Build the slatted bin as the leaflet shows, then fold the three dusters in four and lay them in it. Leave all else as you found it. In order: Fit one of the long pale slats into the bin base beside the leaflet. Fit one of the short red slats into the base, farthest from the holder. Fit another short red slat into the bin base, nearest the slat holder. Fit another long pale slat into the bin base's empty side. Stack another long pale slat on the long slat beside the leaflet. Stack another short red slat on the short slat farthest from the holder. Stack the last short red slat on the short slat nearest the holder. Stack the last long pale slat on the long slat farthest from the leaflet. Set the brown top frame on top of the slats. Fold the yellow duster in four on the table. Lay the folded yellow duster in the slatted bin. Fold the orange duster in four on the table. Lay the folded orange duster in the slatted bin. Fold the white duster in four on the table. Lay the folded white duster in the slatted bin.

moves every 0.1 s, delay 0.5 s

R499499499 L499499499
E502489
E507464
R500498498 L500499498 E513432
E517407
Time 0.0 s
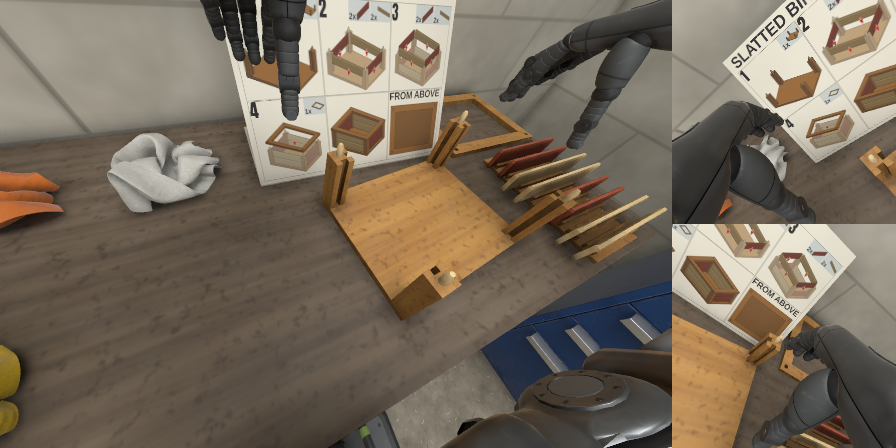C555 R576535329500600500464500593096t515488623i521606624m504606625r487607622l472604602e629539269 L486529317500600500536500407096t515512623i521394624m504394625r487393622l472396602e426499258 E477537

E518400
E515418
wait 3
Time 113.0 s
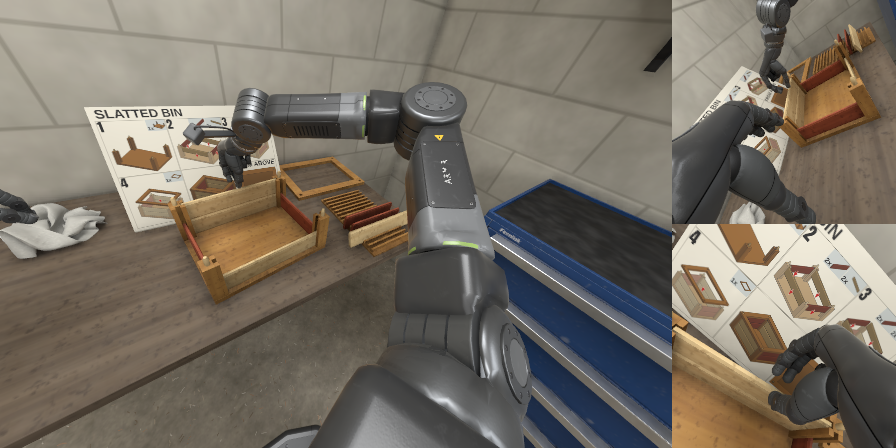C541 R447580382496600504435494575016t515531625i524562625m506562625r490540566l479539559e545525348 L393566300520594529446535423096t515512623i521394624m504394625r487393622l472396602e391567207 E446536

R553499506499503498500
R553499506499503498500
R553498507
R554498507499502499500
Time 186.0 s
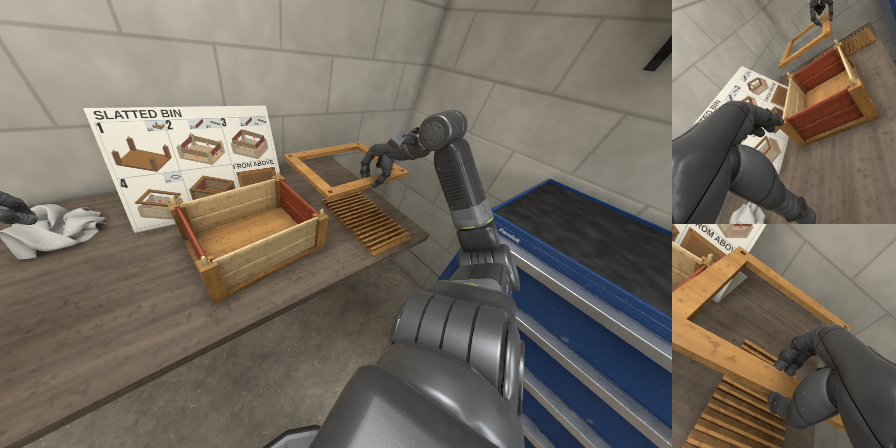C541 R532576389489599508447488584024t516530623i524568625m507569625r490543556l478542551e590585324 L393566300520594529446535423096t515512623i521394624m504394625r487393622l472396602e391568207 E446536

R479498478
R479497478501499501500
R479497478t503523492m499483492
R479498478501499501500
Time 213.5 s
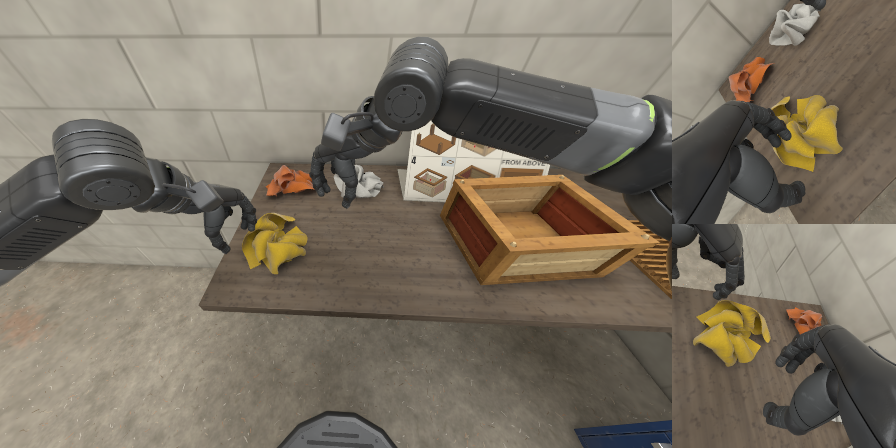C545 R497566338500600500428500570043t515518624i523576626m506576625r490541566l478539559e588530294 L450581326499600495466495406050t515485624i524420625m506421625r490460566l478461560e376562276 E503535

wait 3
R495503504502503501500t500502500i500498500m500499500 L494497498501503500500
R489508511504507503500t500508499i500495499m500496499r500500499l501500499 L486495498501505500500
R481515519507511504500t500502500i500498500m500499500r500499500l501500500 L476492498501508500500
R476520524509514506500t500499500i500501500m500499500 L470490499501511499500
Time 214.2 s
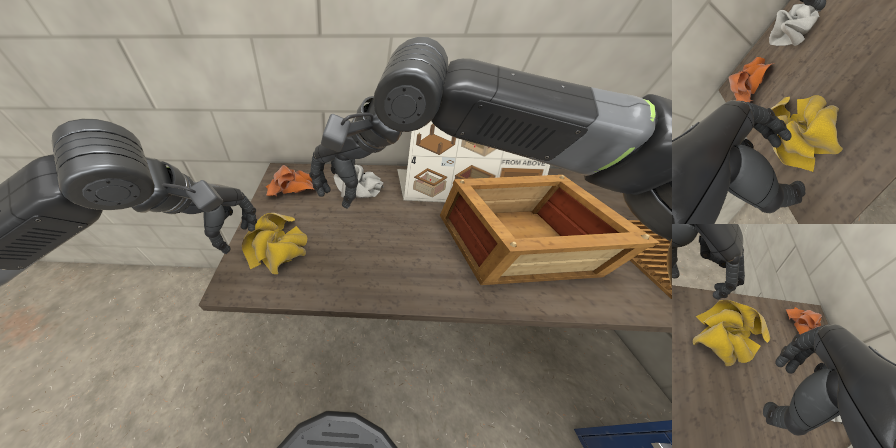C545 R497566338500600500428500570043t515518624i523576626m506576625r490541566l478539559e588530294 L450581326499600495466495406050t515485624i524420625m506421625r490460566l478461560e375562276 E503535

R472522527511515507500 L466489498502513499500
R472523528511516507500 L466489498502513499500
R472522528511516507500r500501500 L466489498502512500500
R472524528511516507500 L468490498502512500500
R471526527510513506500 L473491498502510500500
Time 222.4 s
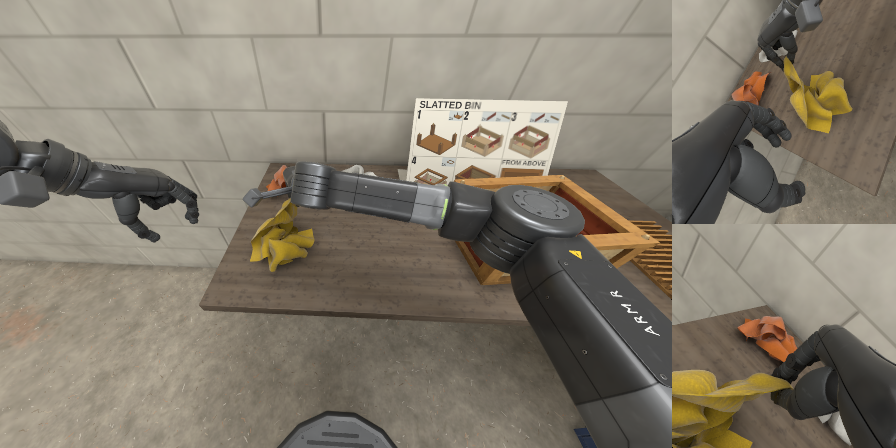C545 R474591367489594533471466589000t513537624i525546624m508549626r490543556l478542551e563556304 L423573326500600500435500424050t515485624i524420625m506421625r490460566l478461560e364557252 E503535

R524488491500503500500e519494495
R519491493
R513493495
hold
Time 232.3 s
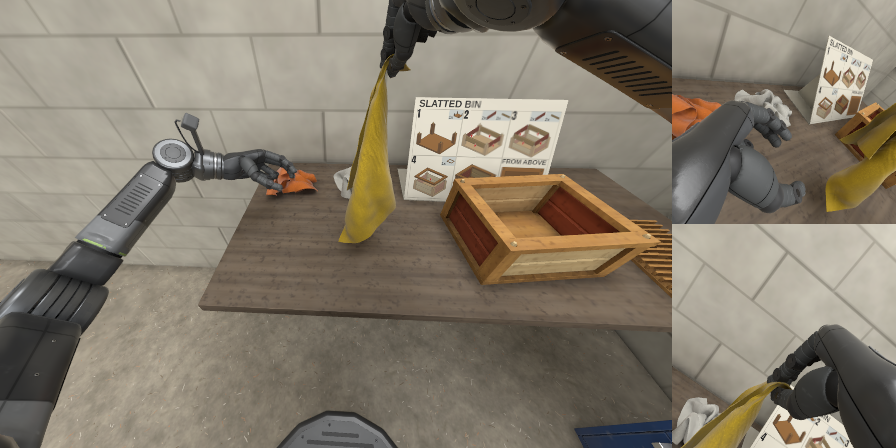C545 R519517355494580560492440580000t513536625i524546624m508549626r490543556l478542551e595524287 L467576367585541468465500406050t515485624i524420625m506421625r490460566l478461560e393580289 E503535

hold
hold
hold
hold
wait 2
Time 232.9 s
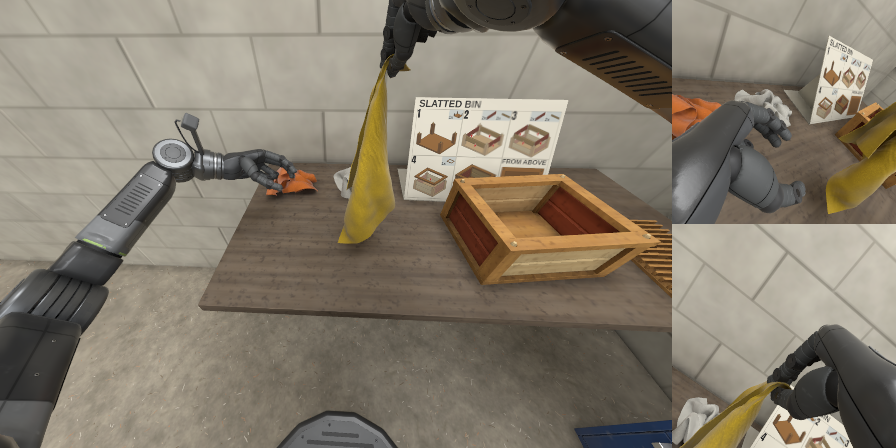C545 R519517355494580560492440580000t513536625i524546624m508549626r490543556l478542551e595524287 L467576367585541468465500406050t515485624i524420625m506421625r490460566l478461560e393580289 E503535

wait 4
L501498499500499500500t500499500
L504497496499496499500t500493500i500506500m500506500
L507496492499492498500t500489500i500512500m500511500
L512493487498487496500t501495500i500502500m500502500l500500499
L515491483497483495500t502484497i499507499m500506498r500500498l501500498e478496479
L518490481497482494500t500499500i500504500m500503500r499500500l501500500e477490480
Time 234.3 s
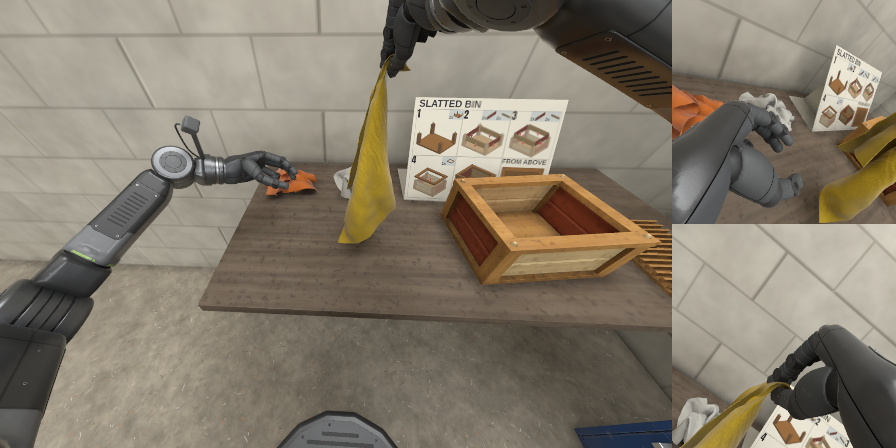C545 R519517355494580560492440580000t513536625i524546624m508549626r490543556l478542551e595524286 L470574365590537479478499402035t515477624i524427626m506427625r490460566l478461559e389581285 E503535

L519490481497481494500t500504501i500499501l500500501
L520489482497481493500r500500501l500500501
L520490485497481493500i500499500
L525493492497485494500
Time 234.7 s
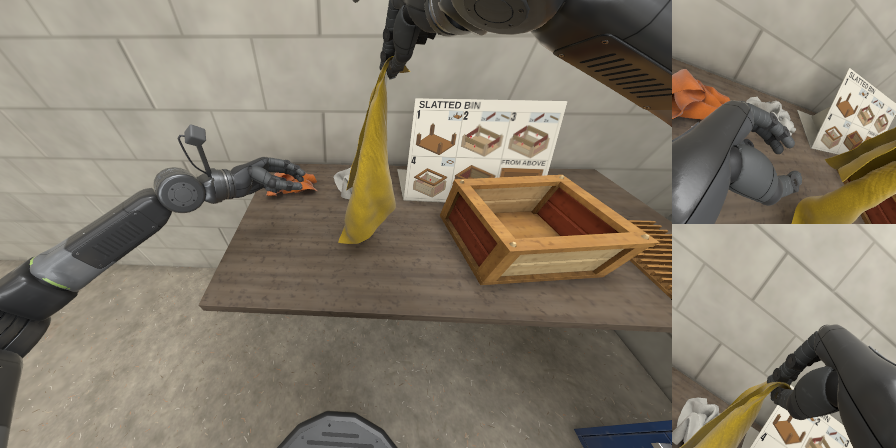C545 R519517356494580560492440580000t513536625i524546624m508549626r490543556l478542551e595524287 L478571358596529503505494400023t515470623i523433625m506431625r490460566l479461559e380577278 E503535

L530498500498490497500e535519523
L529502506e530511520
L523503506e522506514
L512501504e512504507
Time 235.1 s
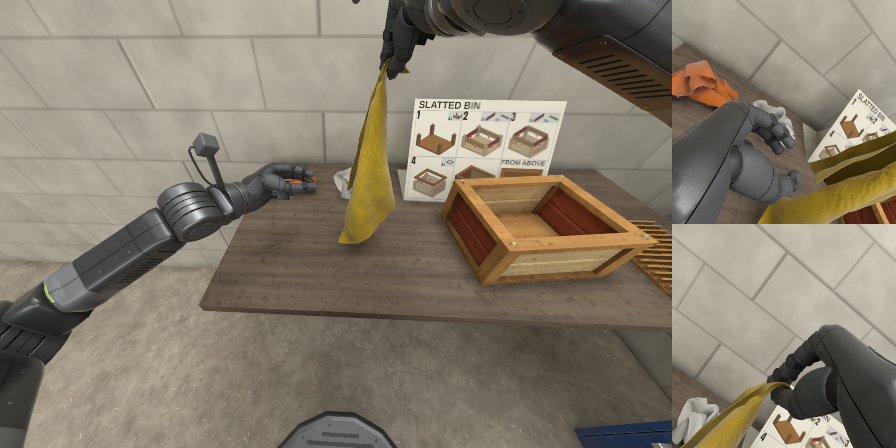C545 R519517356494580560492440580000t513536625i524546624m508549626r490543556l478542551e595524287 L486567352594522526529488405026t515473624i524432626m506432625r490460566l478461560e386587279 E503535

L505500500e504502503
Le500500501
hold
hold
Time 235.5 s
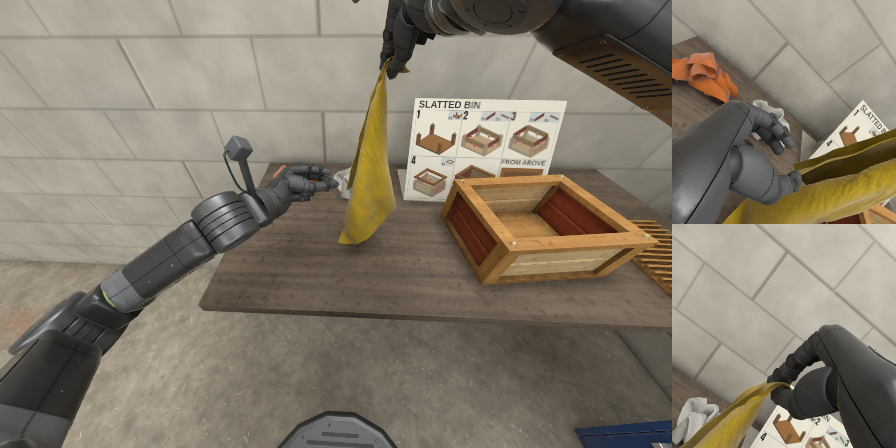C545 R519517356494580560492440580000t513536625i524546624m508549626r490543556l478542551e595524287 L496567353592520534537485408027t515474624i524432625m506432625r490460566l478461560e398592286 E503535

hold
hold
hold
L502499501
L504500502500500499500
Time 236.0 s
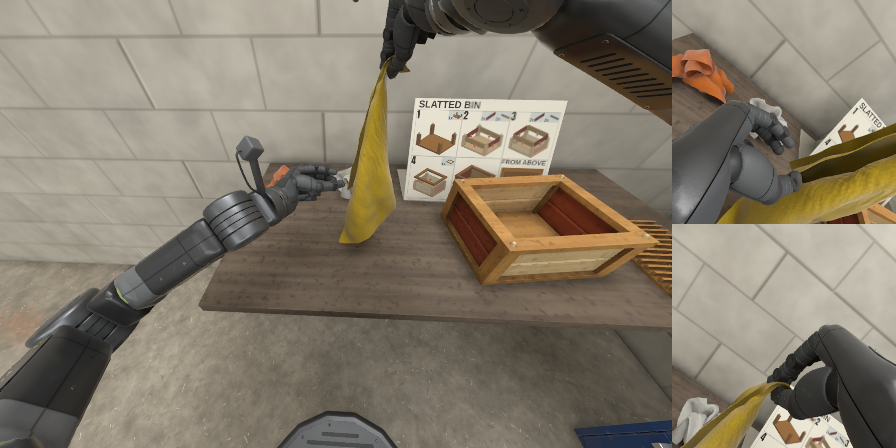C545 R519517356494580560492440580000t513536625i524546624m508549626r490543556l478542551e595524287 L497568353592520534537485408027t515474624i524432625m506432625r490460566l478461560e399592287 E503535

L507501504
L510502505
L512501505501500500500
L512501504
L512501503
L511501503
L509501503
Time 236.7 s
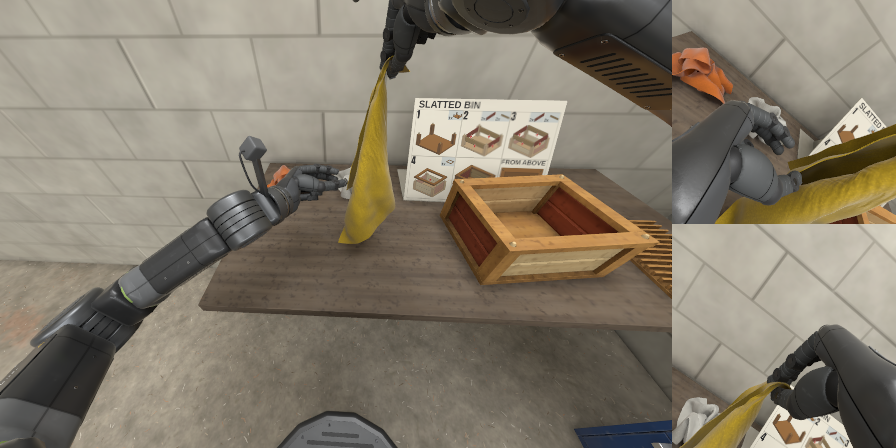C545 R519517356494580560492440580000t513536625i524546624m508549626r490543556l478542551e595524287 L499568355592519534537485408027t515474624i524432625m506432625r490460566l478461560e401593288 E503535

L507500502
hold
hold
L500499499
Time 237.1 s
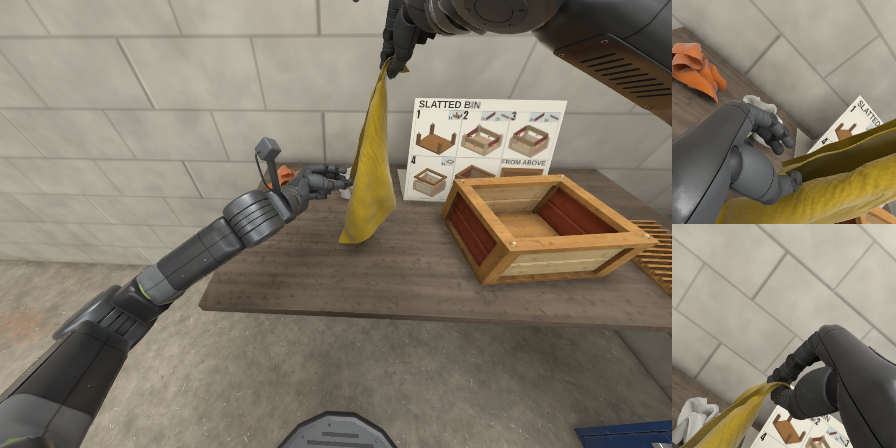C545 R519517356494580560492440580000t513536625i524546624m508549626r490543556l478542551e595524287 L504569357592519534537486408027t515474624i524432625m506432625r490460566l478461560e406595290 E503535

hold
hold
Lt500496500i500503500m500503500
Lt500495500i500505500m500504500
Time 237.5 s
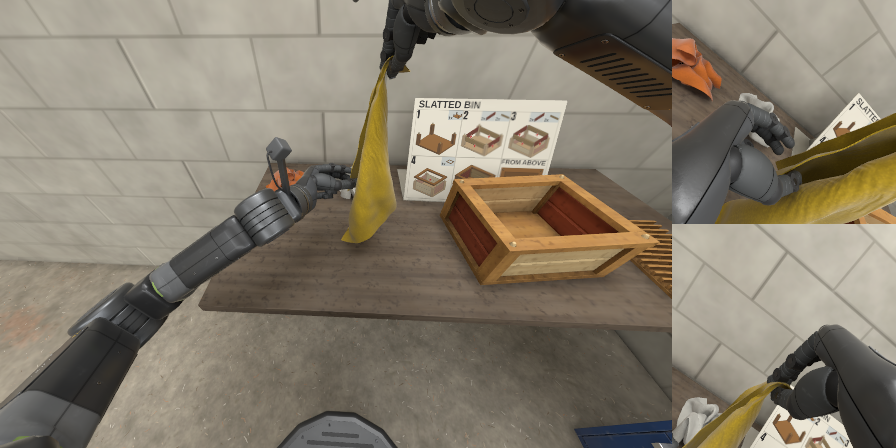C545 R519517356494580560492440580000t513536625i524546624m508549626r490543556l478542551e595524287 L506570358592519534537486408027t515474624i524432625m506432625r490460566l478461560e408595291 E503535

Lt500495500m500504500
Lt500496500i500505500m500504500
Lt500496500i500505500m500504500
Lt500496500i500505500m500504500
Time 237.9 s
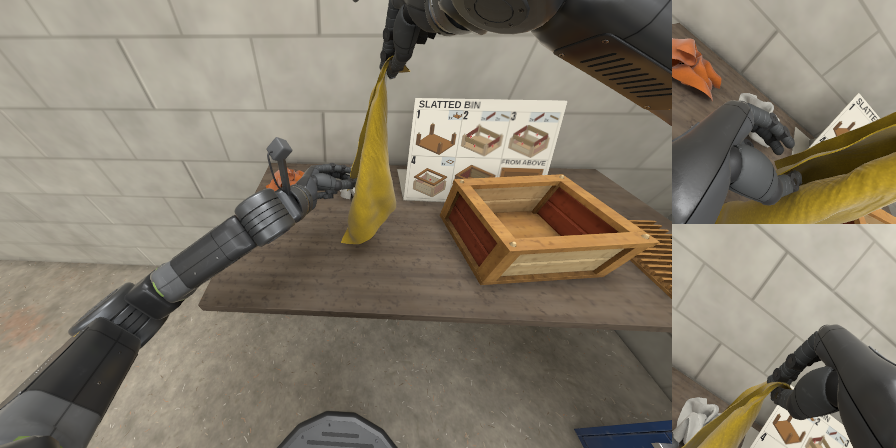C545 R519517356494580560492440580000t513536625i524546624m508549626r490543556l478542551e595524287 L506570358592519534537486408027t515474624i524432625m506432625r490460566l478461560e408595291 E503535

Lt500496500i500505500m500504500
Lt500495500i500505500m500504500
Lt500495500i500505500m500504500
Lt499495500i500505500m500504500
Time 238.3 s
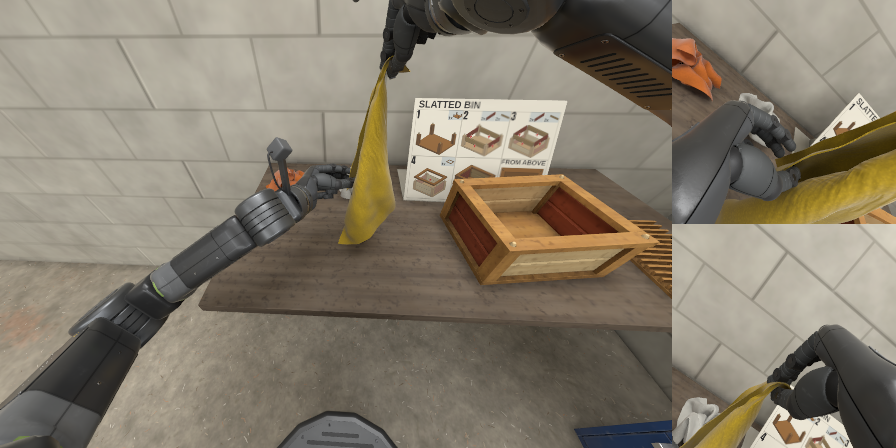C545 R519517356494580560492440580000t513536625i524546624m508549626r490543556l478542551e595524287 L506570358592519534537486408015t515468624i524439625m506437625r490460566l478461560e408595291 E503535

Lt499495500i500506500m500504500
Lt500494500i500506499m500505500
Lt500493499i499506498
Lt500497499m500506499
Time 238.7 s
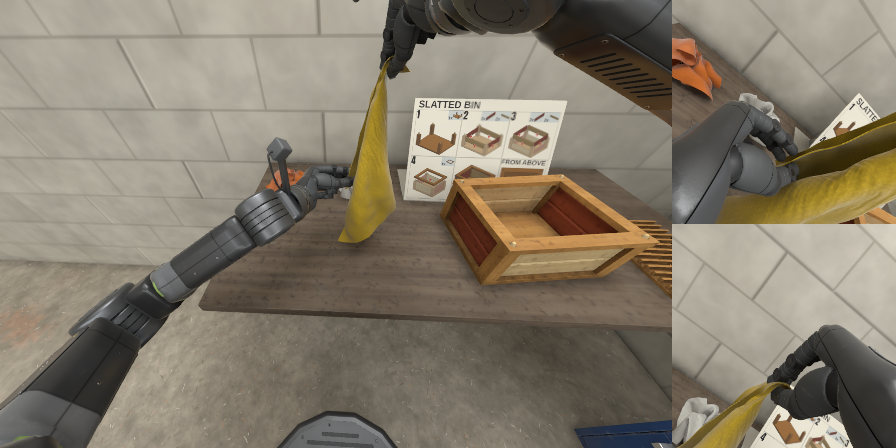C545 R519517356494580560492440580000t513536625i524546624m508549626r490543556l478542551e595524287 L506570358592519534537486408004t516463625i524445626m506442625r490460566l478461560e408595291 E503535

Li498503499m500507499
Lm500508498
Lt501489497i498504499m500504498
Lt502480494i497508497m499506496r500500497l501500498
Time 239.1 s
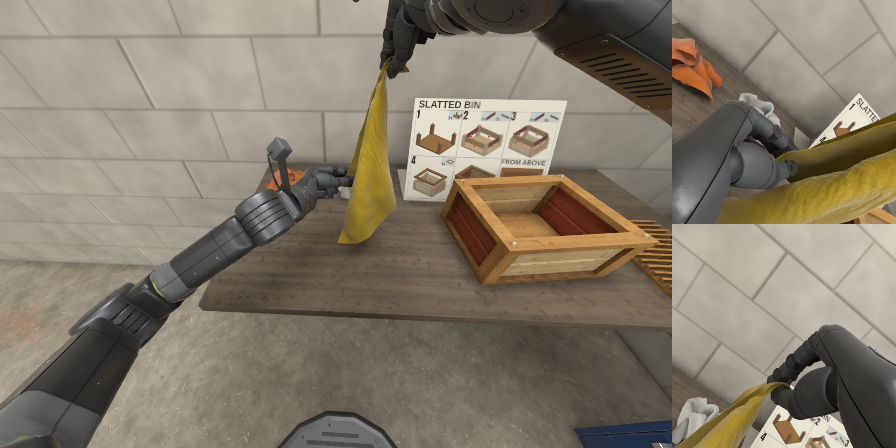C545 R519517356494580560492440580000t513536625i524546624m508549626r490543556l478542551e595524287 L506570358592519534537486408000t515461626i525448626m506445626r490460566l478461560e408595291 E503535

Lt503473490i496512495m499509494
Lt503474490r500500497l501500497
Lr500500497
Lr500500497l501500497
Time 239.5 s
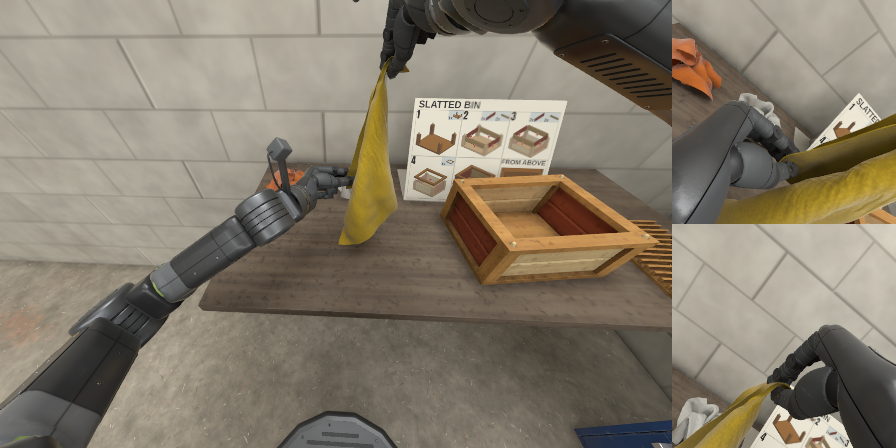C545 R519517356494580560492440580000t513536625i524546624m508549626r490543556l478542551e595524287 L506570358592519534537486408000t514463626i524449626m507450627r490460566l478461560e408595291 E503535

Lt503475490m497510494r500500497
Lr500500497l500500498
Ll500500498
Lr500499497l500499498
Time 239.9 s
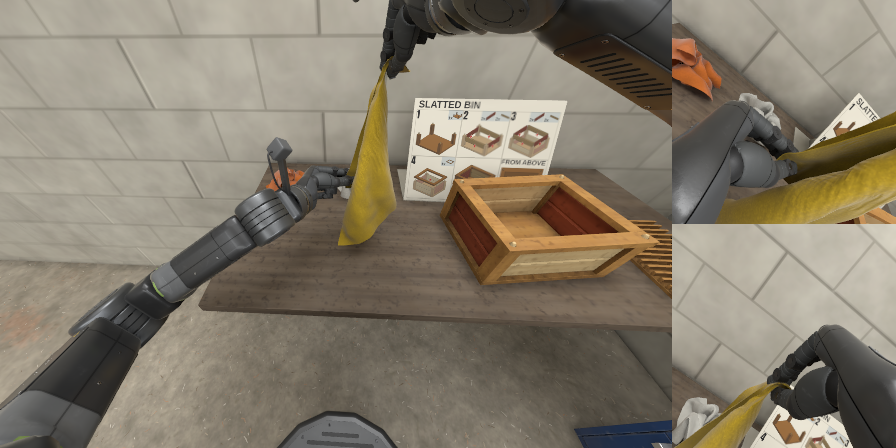C545 R519517356494580560492440580000t513536625i524546624m508549626r490543556l478542551e595524287 L506570358592519534537486408000t514460626i523448626m508449626r490460563l479461557e408595291 E503535

hold
Ll500499499
Lr499499499l500499499
hold
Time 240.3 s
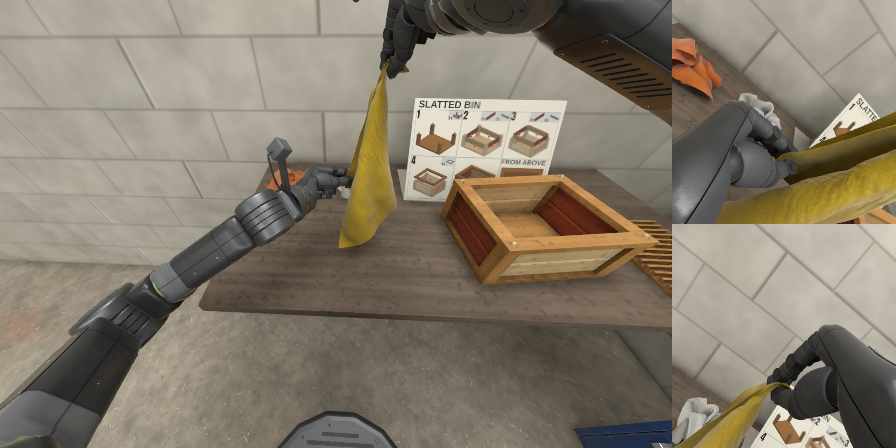C545 R519517356494580560492440580000t513536625i524546624m508549626r490543556l478542551e595524287 L506570358592519534537486408000t513460625i523448626m506448626r490460559l479461554e408595291 E503535

L499499499r500499499l500499499
Lr500498499
hold
hold
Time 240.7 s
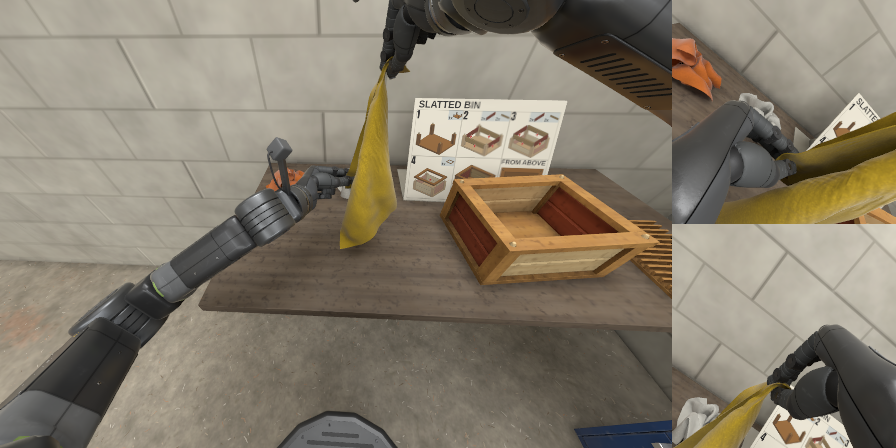C545 R519517356494580560492440580000t513536625i524546624m508549626r490543556l478542551e595524287 L506570358592519534537486408000t513460625i523448626m506448626r490459557l479460552e408595291 E503535

hold
hold
R502499499 L497498499501500502500
R503500498 L494497499502501505500
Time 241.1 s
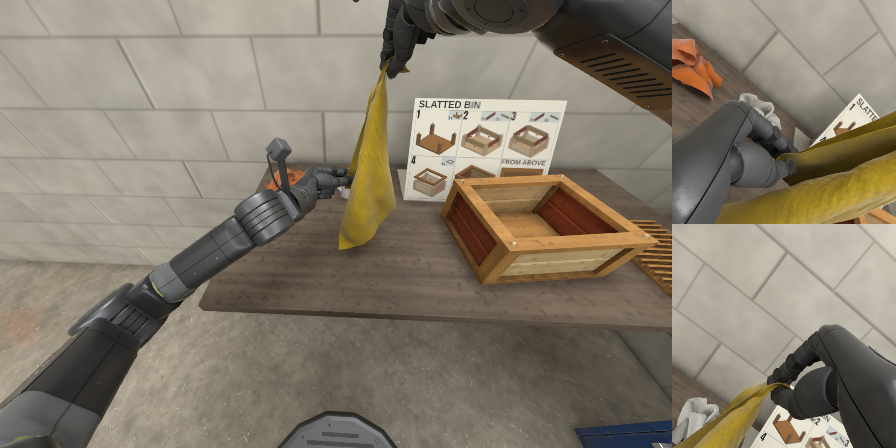C545 R519517356494580560492440580000t513536625i524546624m508549626r490543556l478542551e595524287 L506570358592519534537486408000t513460625i523448626m506448626r490458556l478458551e408595291 E503535

R505501498 L490495500503502509500e486483502
R507502497499499500500 L488493500504504512500e482478502
R508502498498499500500 L485491500506504514500e480475502
R508504497498499500500 L484491500506505515500
R508505498498499500500 L484490500506505516500
R509505498499498500500 L484489500506505516500
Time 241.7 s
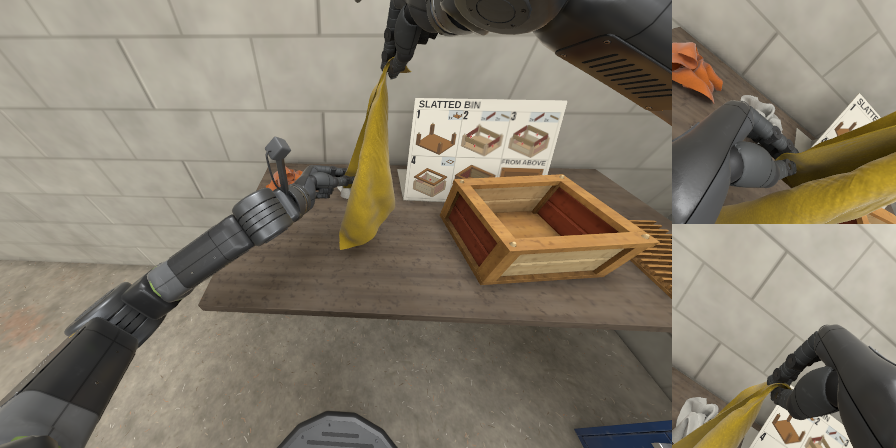C545 R520518355494580560492440580000t513536625i524546624m508549626r490543556l478542551e596524286 L504569358592522534537489408000t513460625i523448626m506448626r490457556l478458551e405592291 E503535

R508506497499498500500 L485489499507504517500
R508507497498499499500 L485489500507504517500
R507507498498499499500 L486487500507505516500
R507508498498499500500 L486487500506505516500
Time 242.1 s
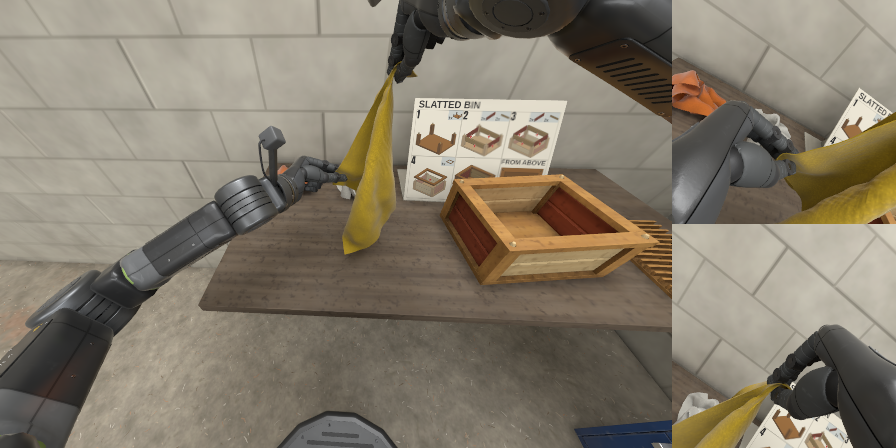C545 R523519355494581558491442581000t513536625i524546624m508549626r490543556l478542551e599526285 L499567358588537531532502405000t513460625i523448626m506448626r490457556l478458551e398582292 E503535

R506509498498499500500 L487486499506504516500
R506508498 L488486499506504516500
R505509498499499500500 L489486499507505516500
R505510498498499500500 L489486499507505516500e495478499
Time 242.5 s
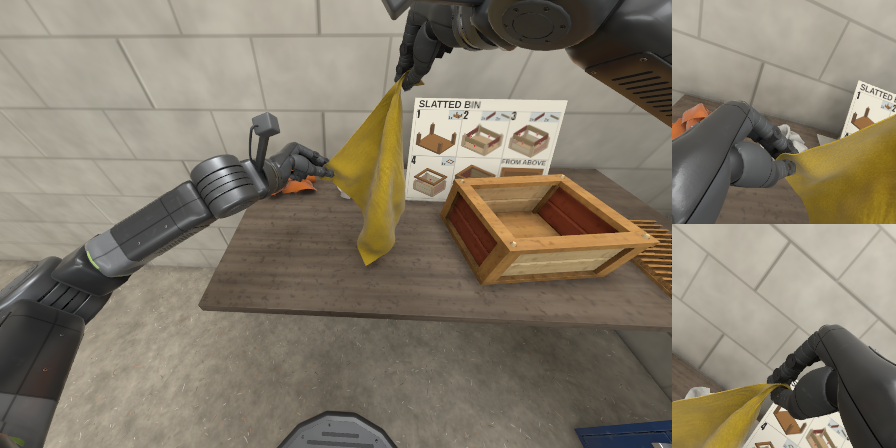C545 R526522354493583556489444582000t513536624i524546624m508549626r490543556l478542551e602528284 L492564359579553530524518405000t512460625i523448626m506448626r490457556l478458551e393574292 E503535

R504511498498498500500 L490485499506505517500
R503510498 L490484499506504517500
R502511498499499499500 L491484498506504516500
R502512499498499499500 L492484498507505516500
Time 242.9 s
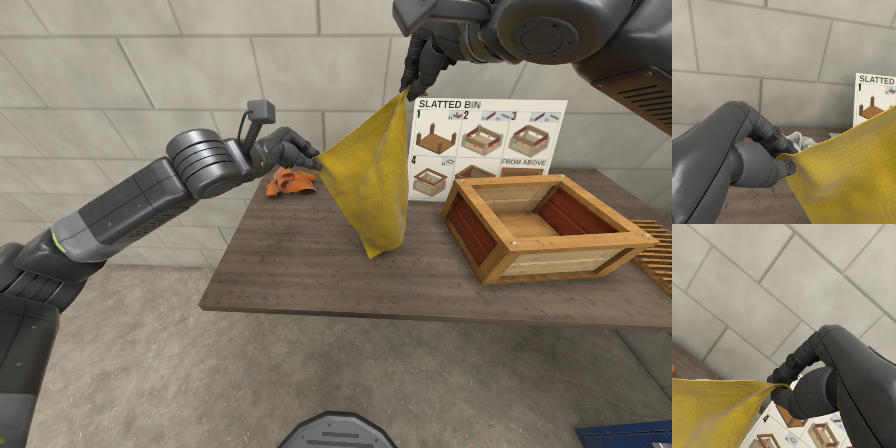C545 R529526354492584554488445583000t513536624i524546624m508549626r490543556l478542551e605531282 L486559359568567530513530405000t512460625i523449626m506448626r490457556l478458551e390566291 E503535

R501512499 L493484498507505516500
R500512499498499500500 L494484498507505516500
R499512498498499500500 L495484498506504516500
R499512498498498500500e504504498 L495484498506504516500
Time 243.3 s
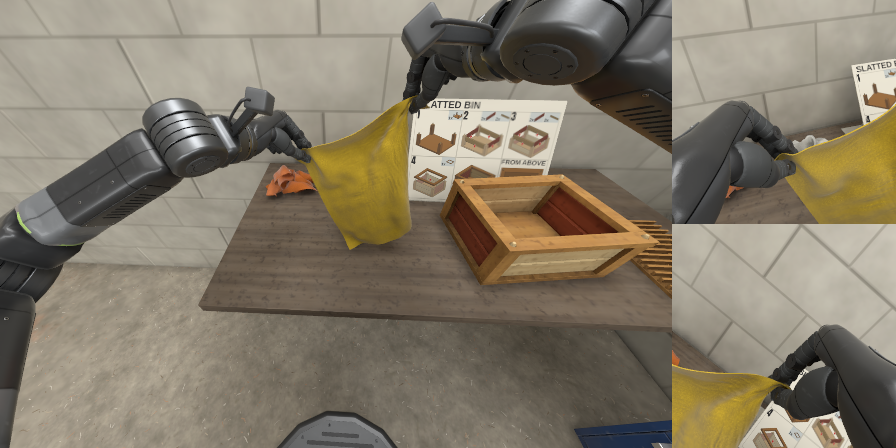C545 R530531354491585552487447584000t513536624i524546624m508549626r490543556l478542551e607533282 L482554359553578533499540408000t512460625i523449626m506448626r490457556l478458551e389558291 E503535

R499512499 L496485498506504515500
R499510499499499500500 L497486498505504513500
R498507499 L498489498504503511500
R498505499 L499492498503502508500e502489500
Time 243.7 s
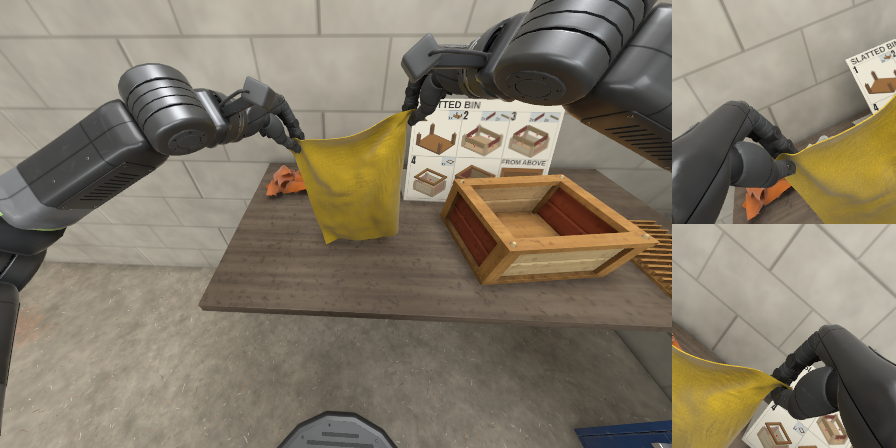C545 R530536353491586550485449585000t513536624i524546624m508549626r490543556l478542551e608536282 L478549359538585538483546413000t512460625i523449626m506448626r490457556l478458551e389551292 E503535

R499503499 L500495499502501504500
L500497499
hold
hold
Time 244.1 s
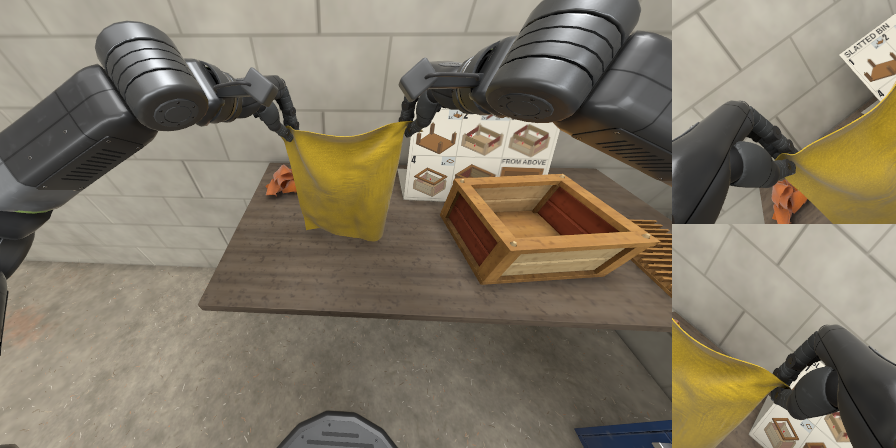C545 R530541353490587548484451586000t513536624i525546624m508549626r490543556l478542551e608537281 L476543358523588542470548417000t512460625i523449626m506448626r490457556l478458551e391546292 E503535

hold
hold
hold
R499498499
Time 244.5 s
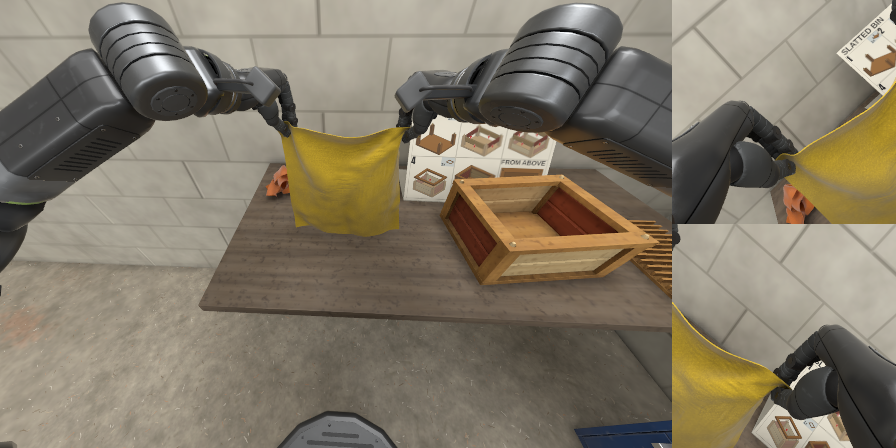C545 R529542353491587548484451586000t513536624i525546624m508549626r490543556l478542551e608538282 L476542359519588544466548419000t512460625i523449626m506448626r490457556l478458551e391544292 E503535

hold
hold
hold
hold
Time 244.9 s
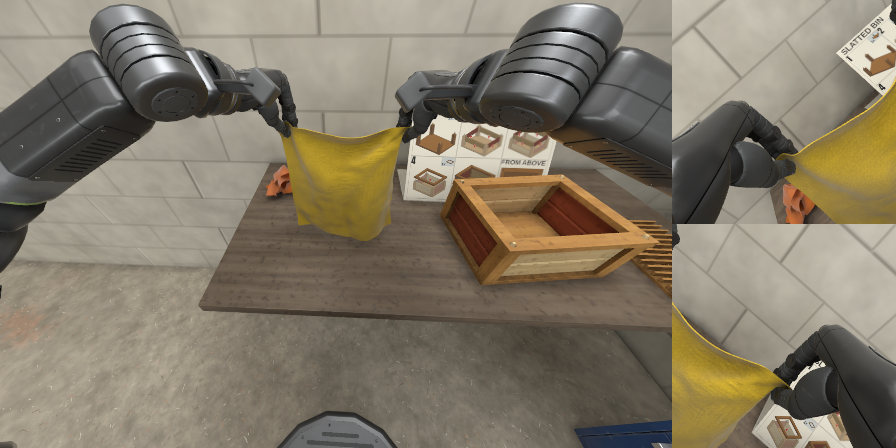C545 R529542353491587548484451586000t513536624i525546624m508549626r490543556l478542551e608538282 L476542359519588544466548419000t512460625i523449626m506448626r490457556l478458551e391544292 E503535

hold
hold
hold
hold
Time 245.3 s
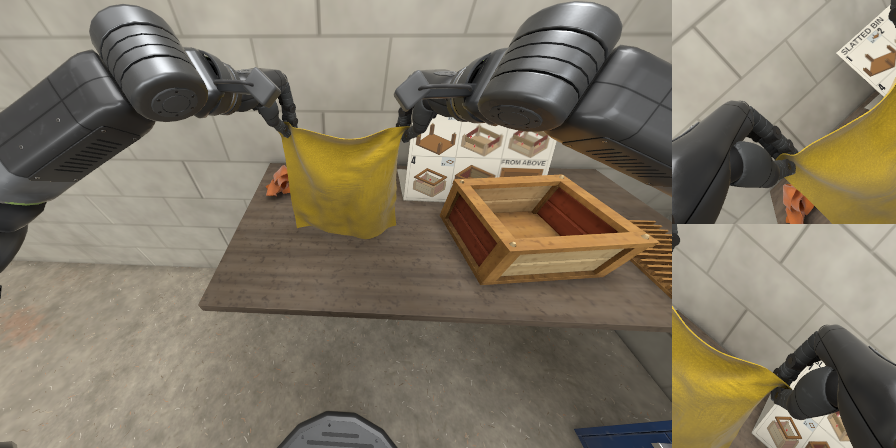C545 R529542353491587548484451586000t513536624i525546624m508549626r490543556l478542551e608538282 L476542359519588544466548419000t512460625i523449626m506448626r490457556l478458551e391544292 E503535

hold
hold
hold
hold
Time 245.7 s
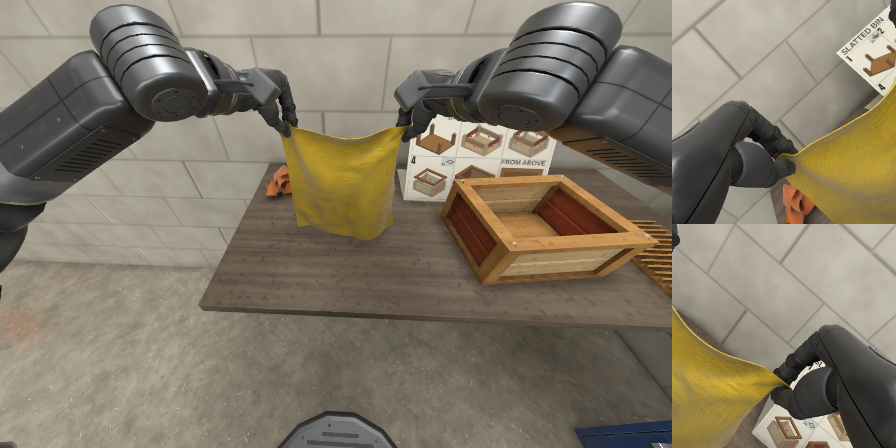C545 R529542353491587548484451586000t513536624i525546624m508549626r490543556l478542551e608538282 L476542359519588544466548419000t512460625i523449626m506448626r490457556l478458551e391545292 E503535

hold
hold
hold
hold
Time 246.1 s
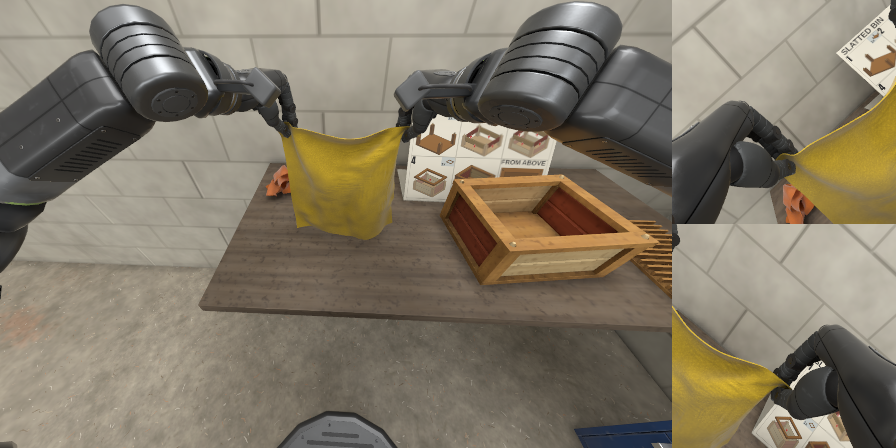C545 R529542353491587548484451586000t513536624i525546624m508549626r490543556l478542551e608538282 L476542359519588544466548419000t512460625i523449626m506448626r490457556l478458551e391544292 E503535

hold
hold
hold
hold
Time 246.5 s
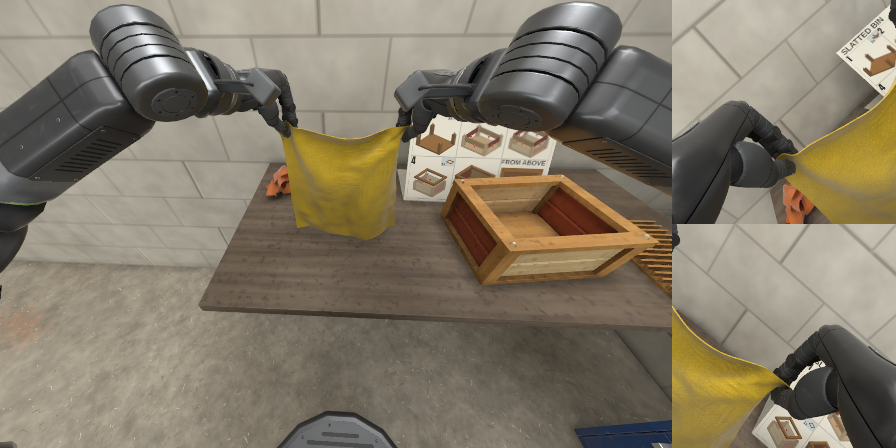C545 R529542353491587548484451586000t513536624i525546624m508549626r490543556l478542551e608538282 L476542359519588544466548419000t512460625i523449626m506448626r490457556l478458551e391544292 E503535

hold
R500501493 L499500494
R500503487499499500500 L499503488
R499505480 L498505480
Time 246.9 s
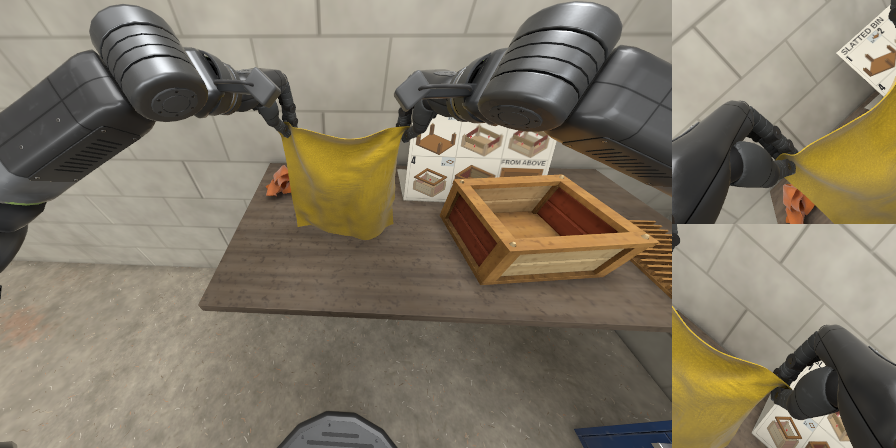C545 R529542353491587548484451586000t513536624i525546624m508549626r490543556l478542551e608538282 L476542359519588544466548419000t512460625i523449626m506448626r490457556l478458551e391544292 E503535

R498507476 L497507476
R498508473500500499500 L496508473
R499509474 L497510474500501501500
R499513480 L498514481
R500519488499499500500 L499519490
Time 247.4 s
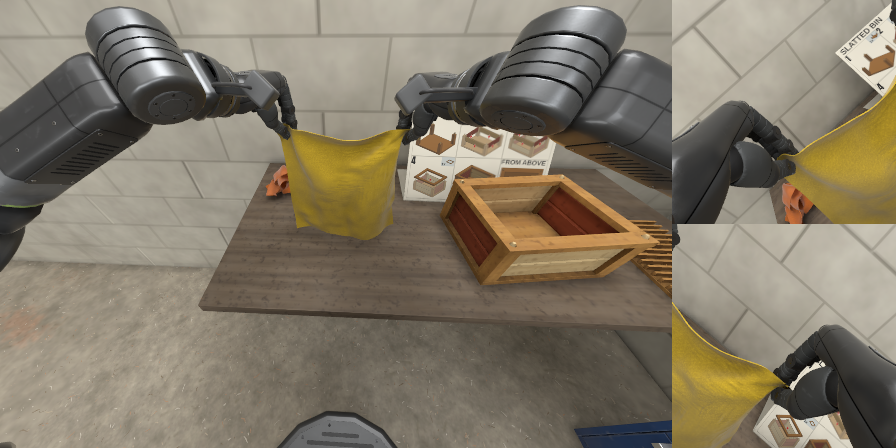C545 R529543350490588547483452586000t513536624i525546624m508549626r490543556l478542551e609538280 L476543356519588544466548419000t512460625i523449626m506448626r490457556l478458551e389545291 E503535

R501522502e504509498 L500521503
R502520513 L501520513
R502518519 L502517520
R502516521 L503516522e503507504
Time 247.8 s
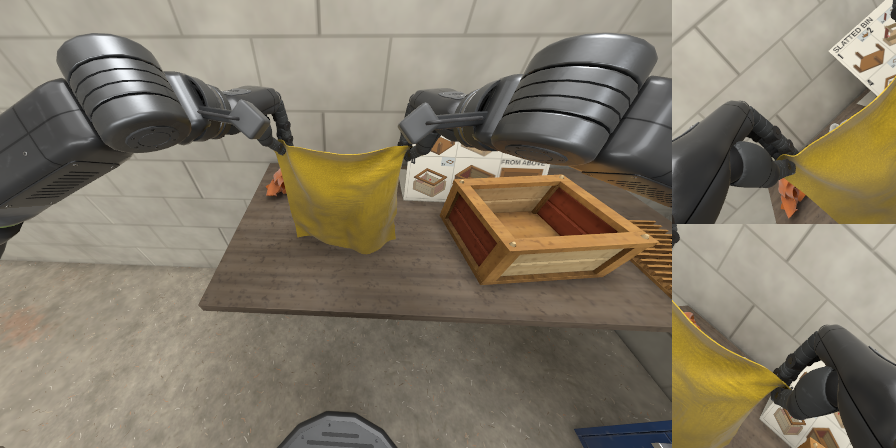C545 R528547341491588547483452586000t513536624i525546624m508549626r490543556l478542551e612539279 L474547346519588544465548419000t512460625i523449626m506448626r490457556l478458551e385547288 E503535

R502515522 L503514522
R502513523 L502513522
R503513523 L502512523
R503513523 L502512524
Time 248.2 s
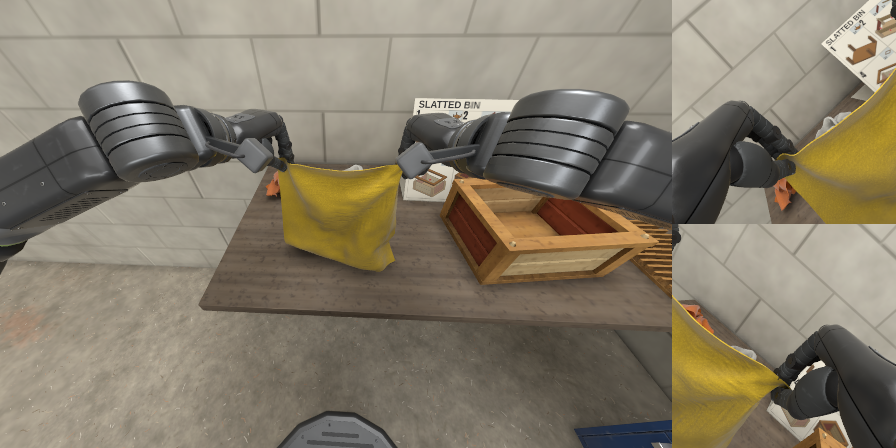C545 R529555343491588547482453586000t513536624i525546624m508549626r490543556l478542551e613543279 L474555348519588544465548419000t512460625i523449626m506448626r490457556l478458551e385552288 E503535

R502514522 L503513523
R502514522 L502515521
R502515521e495507505 L502516520
R503516520e495507505 L502517520
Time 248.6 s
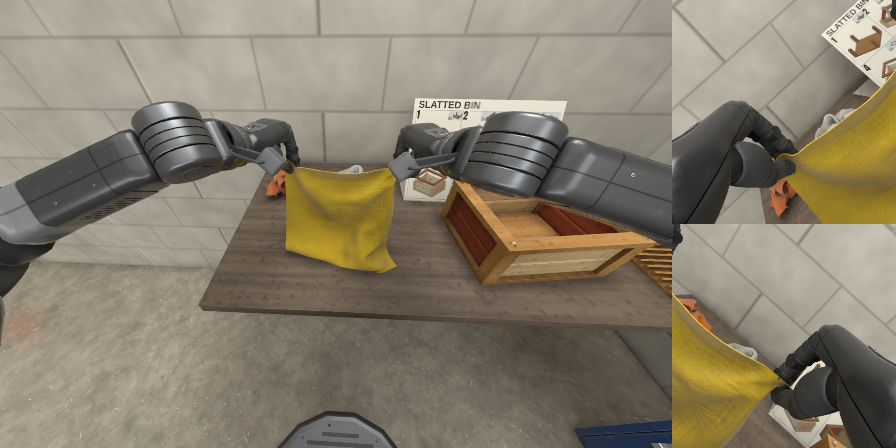C545 R529561351491588546482453586000t513536624i525546624m508549626r490543556l478542551e612547280 L475561356518588544465547419000t512460625i523449626m506448626r490457556l478458551e386553289 E503535

R502517519e495508505 L502517520
R502519519e495510505 L502518519
R502518519 L501517519
R502519518 L502518518
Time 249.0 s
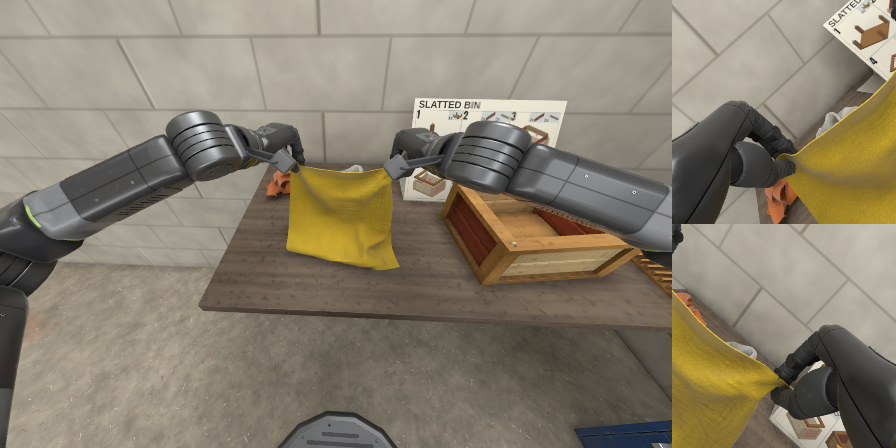C545 R530567360490588546482453586000t513536624i525546624m508549626r490543556l478542551e610550282 L476566366518588544465547419000t512460625i523449626m506448626r490457556l478458551e390557292 E503535

R502518518 L502518519
R502518518 L502518519e510506506
R502518519 L502518519
R502518518 L502517518
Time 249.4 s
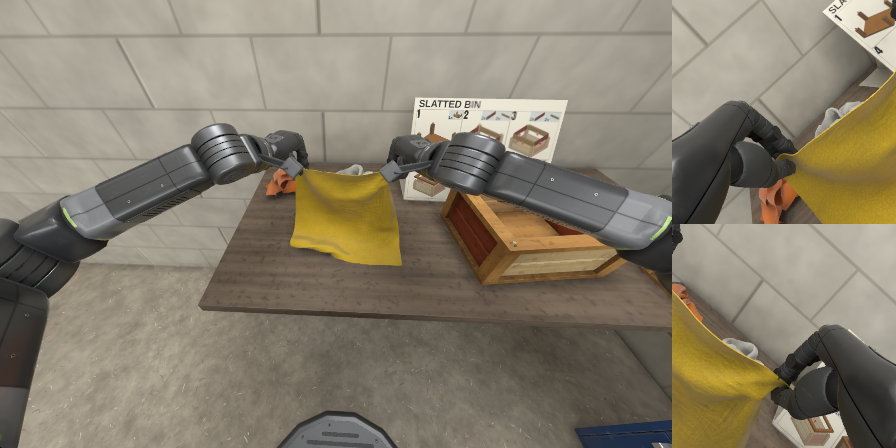C545 R531575369490588546482453586000t513536624i525546624m508549626r490543556l478542551e608554284 L477574375519588544465547419000t512460625i523449626m506448626r490457556l478458551e393561294 E503535

R501515515 L502515514
R501510511 L501510510
R500505505 L500504505
hold
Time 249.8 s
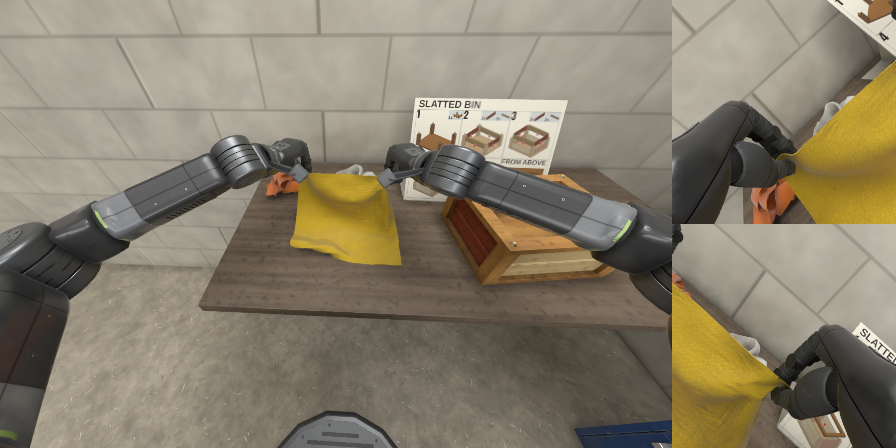C545 R532582377490588546482453586000t513536624i525546624m508549626r490543556l478542551e605558286 L478582383519588544465547419000t512460625i523449626m506448626r490457556l478458551e397564297 E503535

hold
L500499499
L500499499
hold
